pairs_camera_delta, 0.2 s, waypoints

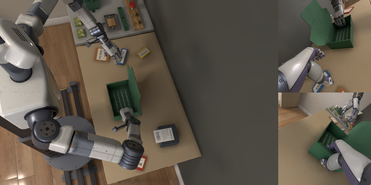R -97 158 1511, -10 32 94, -32 -91 28, 3, tips 16 40 122, 21 58 125, 4 58 125, -12 58 120, -27 59 109. L -181 -221 1561, -1 44 90, -79 -55 26, 84, tips 15 3 125, 21 -96 126, 4 -96 125, -12 -97 121, -27 -95 107. Base. Camera 2268, 8 -39 -92

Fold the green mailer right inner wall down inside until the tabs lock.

R: position x=+0 y=+0 z=+0 rotation rx=-0.1 ry=+0.0 rz=+0.0 grip=-3 thumb thumb_x=+2 thumb_y=+26 thumb_z=-13 index index_x=-1 index_y=-18 index_z=-8 middle middle_x=+1 middle_y=-8 middle_z=-4 ring ring_x=+0 ring_y=-1 ring_z=+0 little little_x=+0 little_y=+0 little_z=+0 | L: position x=+0 y=+0 z=+0 grip=-1 thumb thumb_x=+0 thumb_y=+0 thumb_z=+0 index index_x=+0 index_y=+0 index_z=+0 middle middle_x=+0 middle_y=+1 middle_z=+0 ring ring_x=+0 ring_y=+0 ring_z=+0 little little_x=-1 little_y=-2 little_z=-1 | base forward=+0 left=+0 turn_left=+0.0
